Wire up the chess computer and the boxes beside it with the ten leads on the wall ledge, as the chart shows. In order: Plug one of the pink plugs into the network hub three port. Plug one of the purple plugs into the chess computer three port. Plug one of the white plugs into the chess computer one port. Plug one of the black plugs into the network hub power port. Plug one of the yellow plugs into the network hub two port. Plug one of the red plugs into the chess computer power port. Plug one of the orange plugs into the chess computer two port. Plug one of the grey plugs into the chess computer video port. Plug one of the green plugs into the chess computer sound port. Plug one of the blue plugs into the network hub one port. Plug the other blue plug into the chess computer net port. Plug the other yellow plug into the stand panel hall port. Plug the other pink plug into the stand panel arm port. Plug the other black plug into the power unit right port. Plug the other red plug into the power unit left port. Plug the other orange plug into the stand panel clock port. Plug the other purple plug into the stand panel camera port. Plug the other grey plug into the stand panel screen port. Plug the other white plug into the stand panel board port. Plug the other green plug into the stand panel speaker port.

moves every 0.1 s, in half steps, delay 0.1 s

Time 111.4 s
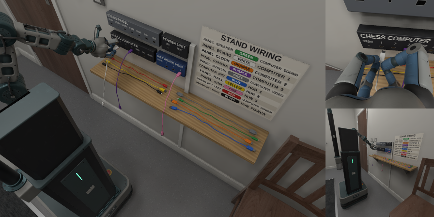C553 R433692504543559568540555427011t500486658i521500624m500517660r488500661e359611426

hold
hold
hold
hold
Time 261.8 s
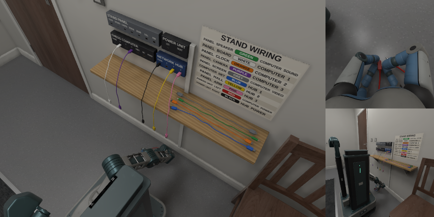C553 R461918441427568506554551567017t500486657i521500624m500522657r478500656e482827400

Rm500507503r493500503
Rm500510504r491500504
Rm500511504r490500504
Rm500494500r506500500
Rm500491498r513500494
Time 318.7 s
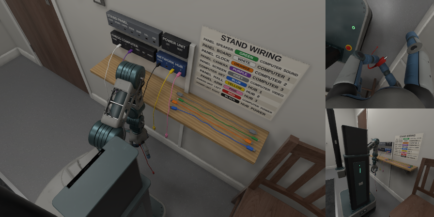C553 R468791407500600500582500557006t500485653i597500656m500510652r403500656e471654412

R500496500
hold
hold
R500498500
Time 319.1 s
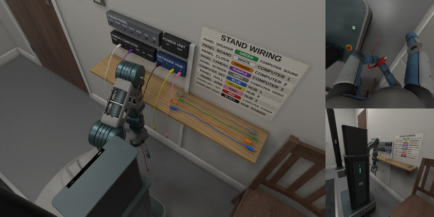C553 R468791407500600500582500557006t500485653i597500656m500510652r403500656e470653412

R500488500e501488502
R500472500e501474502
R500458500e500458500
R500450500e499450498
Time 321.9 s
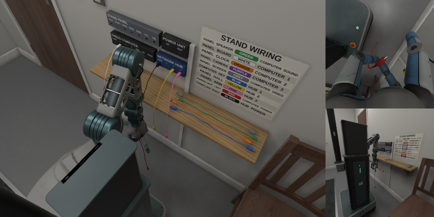C553 R468774407500600500582500557006t500485653i597500656m500510652r403500656e471637412

hold
hold
hold
hold
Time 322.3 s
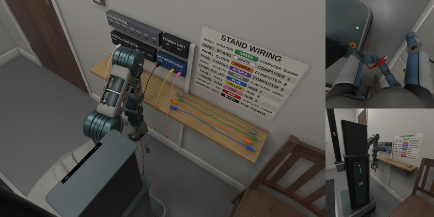C553 R468774407500600500582500557006t500485653i597500656m500510652r403500656e471637412

hold
hold
hold
hold
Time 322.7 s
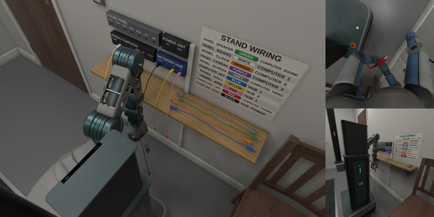C553 R468774407500600500582500557006t500485653i597500656m500510652r403500656e471637412

hold
hold
hold
hold
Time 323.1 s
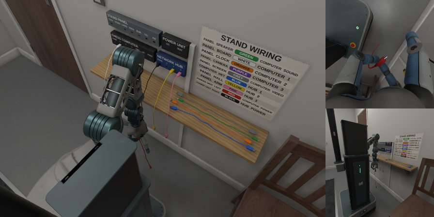C553 R468774407500600500582500557006t500485653i597500656m500510652r403500656e471637412

hold
hold
hold
hold
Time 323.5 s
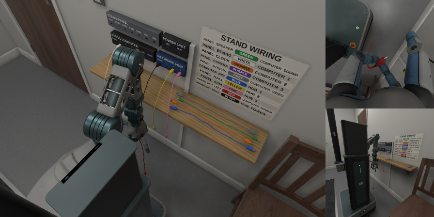C553 R468774407500600500582500557006t500485653i597500656m500510652r403500656e470637412

hold
hold
hold
hold
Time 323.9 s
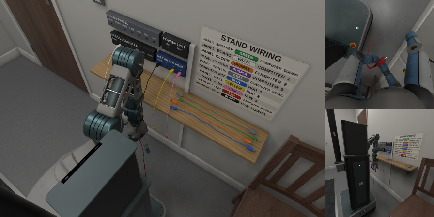C553 R468774407500600500582500557006t500485653i597500656m500510652r403500656e470637412

hold
hold
hold
hold
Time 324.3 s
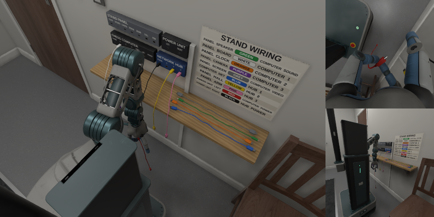C553 R468774407500600500582500557006t500485653i597500656m500510652r403500656e470637412

hold
hold
hold
hold
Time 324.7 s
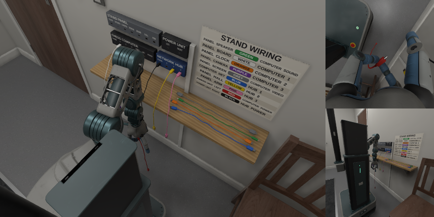C553 R468774407500600500582500557006t500485653i597500656m500510652r403500656e470637412

hold
hold
hold
hold
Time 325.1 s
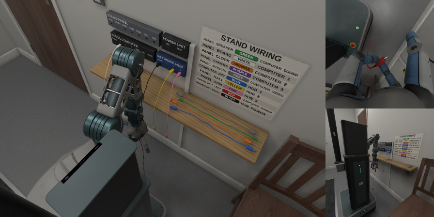C553 R468774407500600500582500557006t500485653i597500656m500510652r403500656e470637412

hold
hold
hold
hold
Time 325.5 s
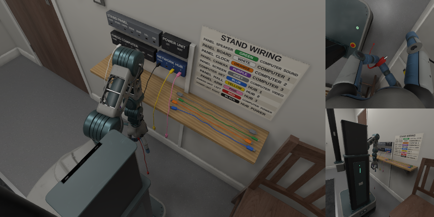C553 R468774407500600500582500557006t500485653i597500656m500510652r403500656e470637412

hold
hold
hold
hold
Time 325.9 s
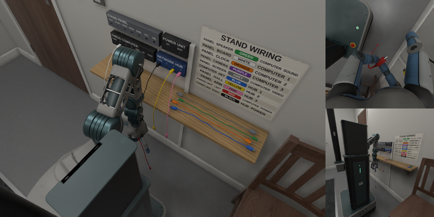C553 R468774407500600500582500557006t500485653i597500656m500510652r403500656e471637412

hold
hold
Rm500477484
hold
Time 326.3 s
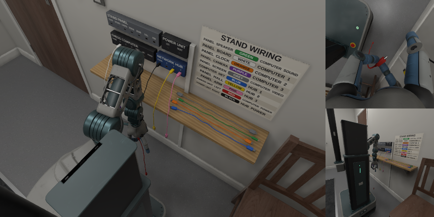C553 R468774407500600500582500557006t500485653i597500656m500510652r403500656e470637412

hold
hold
hold
hold
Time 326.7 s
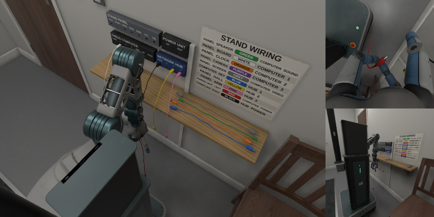C553 R468774407500600500582500557006t500485653i597500656m500510652r403500656e471637412

hold
hold
hold
hold
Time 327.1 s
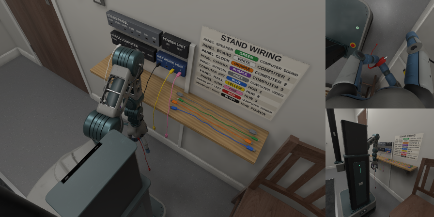C553 R468774407500600500582500557006t500485653i597500656m500510652r403500656e470637412

hold
hold
hold
hold
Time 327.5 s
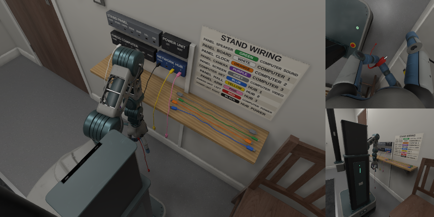C553 R468774407500600500582500557006t500485653i597500656m500510652r403500656e470637412

hold
hold
hold
hold
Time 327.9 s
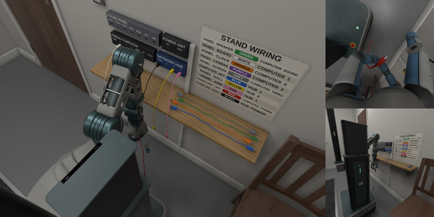C553 R468774407500600500582500557006t500485653i597500656m500510652r403500656e470637412

hold
hold
hold
hold
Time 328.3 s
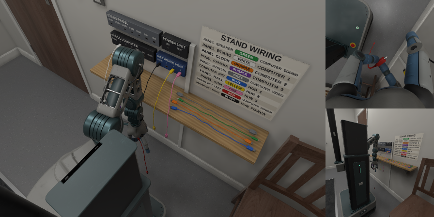C553 R468774407500600500582500557006t500485653i597500656m500510652r403500656e470637412

hold
hold
hold
hold
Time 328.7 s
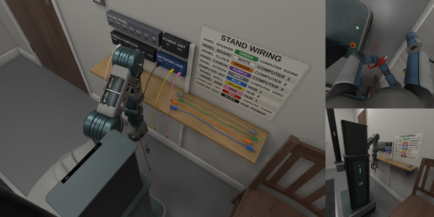C553 R468774407500600500582500557006t500485653i597500656m500510652r403500656e470637412

hold
hold
hold
hold
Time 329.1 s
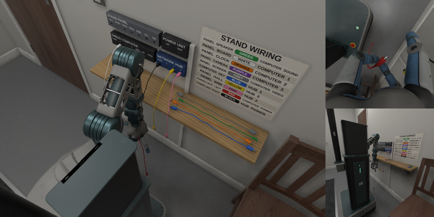C553 R468774407500600500582500557006t500485653i597500656m500510652r403500656e470637412

hold
hold
hold
hold
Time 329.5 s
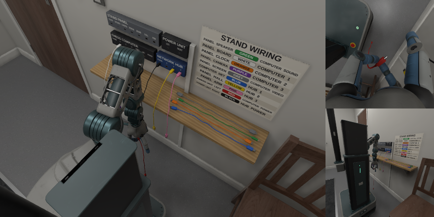C553 R468774407500600500582500557006t500485653i597500656m500510652r403500656e471637412

hold
hold
hold
hold
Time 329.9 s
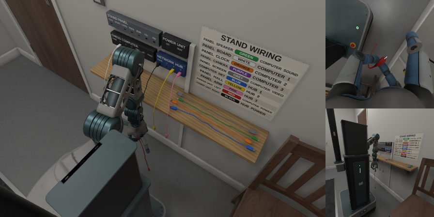C553 R468774407500600500582500557006t500485653i597500656m500510652r403500656e470637412

hold
hold
hold
hold
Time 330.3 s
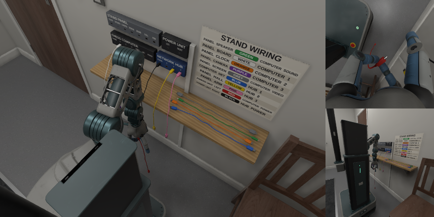C553 R468774407500600500582500557006t500485653i597500656m500510652r403500656e470637412

hold
hold
hold
hold
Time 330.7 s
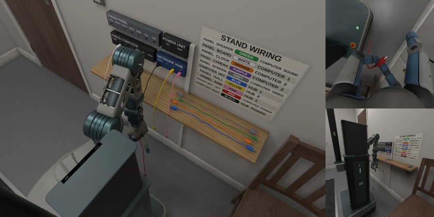C553 R468774407500600500582500557006t500485653i597500656m500510652r403500656e470637412

hold
hold
hold
hold
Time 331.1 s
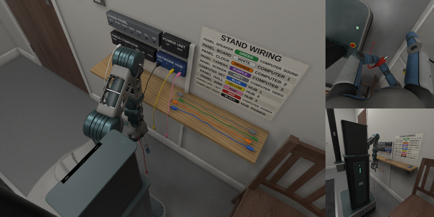C553 R468774407500600500582500557006t500485653i597500656m500510652r403500656e471637412

hold
hold
hold
hold
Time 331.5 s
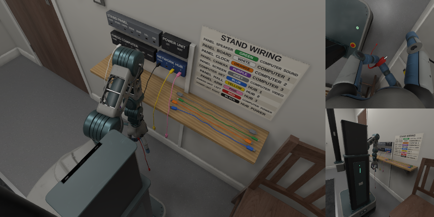C553 R468774407500600500582500557006t500485653i597500656m500510652r403500656e470637412

hold
hold
hold
hold
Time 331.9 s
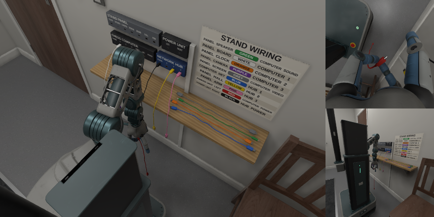C553 R468774407500600500582500557006t500485653i597500656m500510652r403500656e470637412

hold
hold
hold
hold
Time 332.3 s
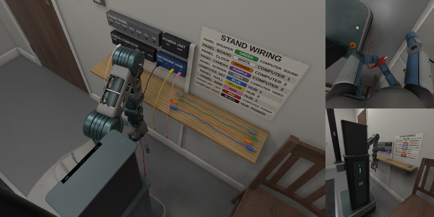C553 R468774407500600500582500557006t500485653i597500656m500510652r403500656e470637412

hold
hold
hold
hold
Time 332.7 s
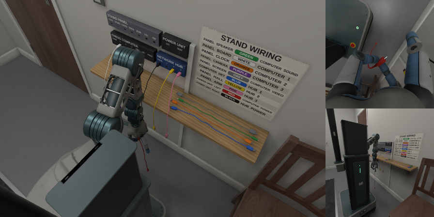C553 R468774407500600500582500557006t500485653i597500656m500510652r403500656e470637412

hold
hold
hold
hold
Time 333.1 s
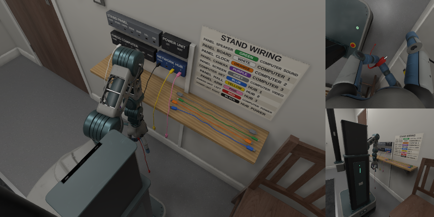C553 R468774407500600500582500557006t500485653i597500656m500510652r403500656e470637412

hold
hold
hold
hold
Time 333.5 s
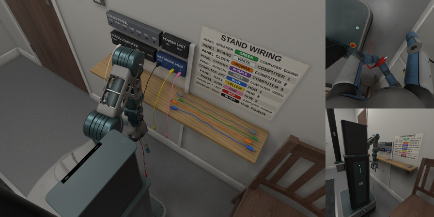C553 R468774407500600500582500557006t500485653i597500656m500510652r403500656e470637412

hold
hold
hold
hold
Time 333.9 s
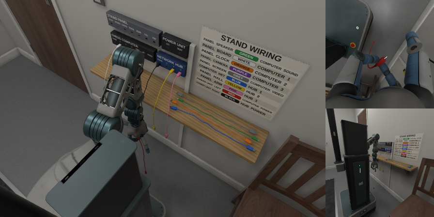C553 R468774407500600500582500557006t500485653i597500656m500510652r403500656e471637412

hold
hold
hold
hold
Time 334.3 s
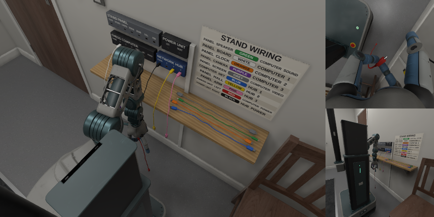C553 R468774407500600500582500557006t500485653i597500656m500510652r403500656e470637412

hold
hold
hold
hold
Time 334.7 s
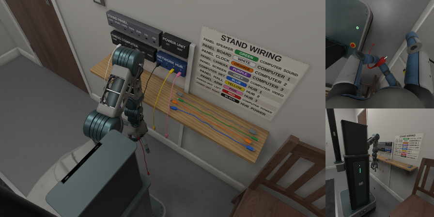C553 R468774407500600500582500557006t500485653i597500656m500510652r403500656e470637412

hold
hold
hold
hold
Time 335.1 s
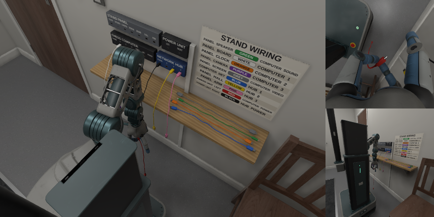C553 R468774407500600500582500557006t500485653i597500656m500510652r403500656e470637412

hold
hold
hold
hold
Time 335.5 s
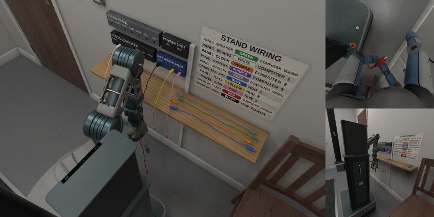C553 R468774407500600500582500557006t500485653i597500656m500510652r403500656e471637412

hold
hold
hold
hold
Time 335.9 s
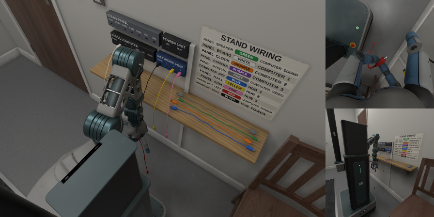C553 R468774407500600500582500557006t500485653i597500656m500510652r403500656e470637412

hold
hold
hold
hold
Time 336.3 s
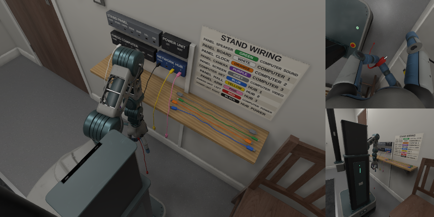C553 R468774407500600500582500557006t500485653i597500656m500510652r403500656e470637412

hold
R503494497500504500500
R508486494498508501500
R517474489500514503500
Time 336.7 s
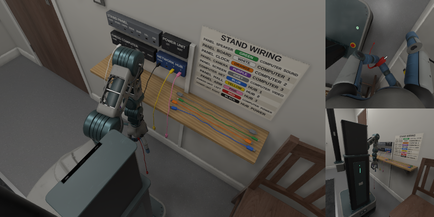C553 R469773407500600500584500555006t500485653i597500656m500510652r403500656e471635411

R524464485501518504500
R532452479501524504500
R539442475501530504500e515446409
R545432470502538506500e513442382
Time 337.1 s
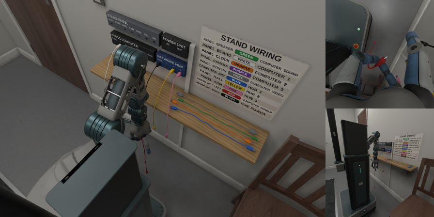C553 R473766404498600501590502544006t500485653i597500656m500510652r403500656e475629402

R551426465504542507500e512442368
R554420465504548507500e505448368
R556418467504552507500e495456369
R556418467506554508500e488462382
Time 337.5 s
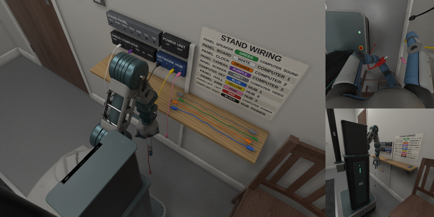C553 R485748396494600505599506510006t500485653i597500656m500510652r403500656e475614368

R554422468508554506500e477468404
R551428473508554506500e468476425
R548434476508556506500e463484440
R546438477507556505500e460488452
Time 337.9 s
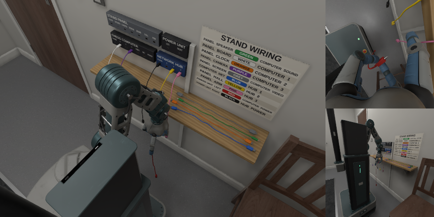C553 R496731389493599514595511470006t500485653i597500656m500510652r403500656e468609350

R544440481508556504500e459492461
R543440483510556502500e457494471
R543440483510556502500e455498478
R540436485510554499500e452500477
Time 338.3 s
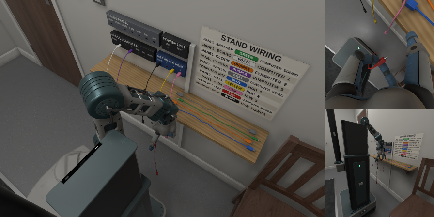C553 R506718385499597523574516435006t500485653i597500656m500510652r403500656e459607343

R535432486512550498500e446502482
R529424488513548497500
R525418495515546496500
R517410499516542494500
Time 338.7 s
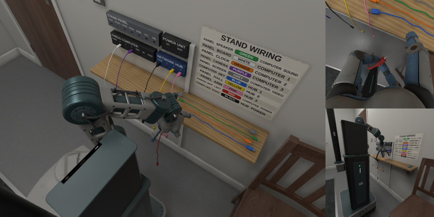C553 R513703382511595530546522414006t500485653i597500656m500510652r403500656e445608339

R511402501518538493500e429520505
R507394505519536489500
R503388510521532488500
R497380513521530485500e442526515
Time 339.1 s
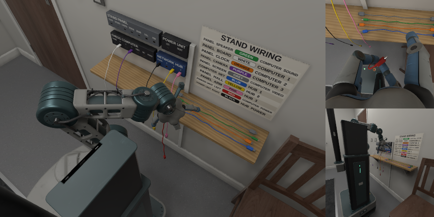C553 R516681383527589537522532408006t500485653i597500656m500510652r403500656e430614340

R496378514520528483500e448526510
R493376519519528482500e460526492
R494376518520528481500e467522486
R494380521519526482500e473516496
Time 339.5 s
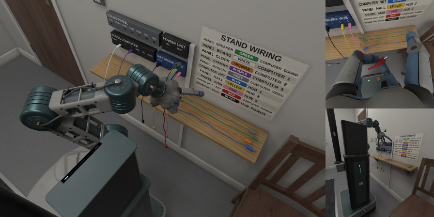C553 R515654386547578541506544410006t500485653i597500656m500510652r403500656e420619340

R496386524516524482500e478510511
R501398526513522481500e481504527
R502410530512518483500e481498542
R505424535510516484500
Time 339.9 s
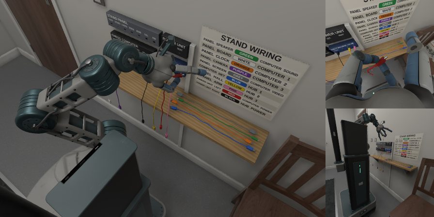C553 R515630391564566540497553415006t500485653i597500656m500510652r403500656e416620345

R511434538507514486500
R512448542505510488500
R514458545504508489500
R518468547504506492500
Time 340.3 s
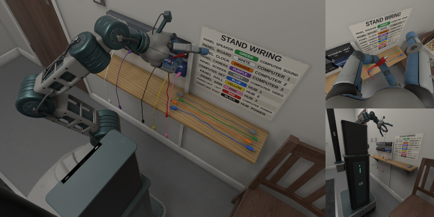C553 R518617399573558536495558419006t500485653i597500656m500510652r403500656e413616357

R520478549
R520484546502502496500
R519484544502502496500
R515486540501502494500
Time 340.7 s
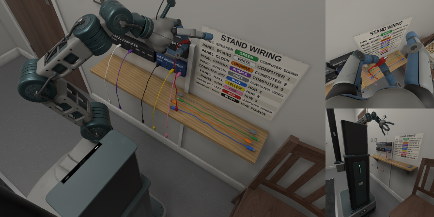C553 R522612409575556536494559420006t500485653i597500656m500510652r403500656e415610365

R513490534502502496500
R509490526502502496500
R509492521
R507494515
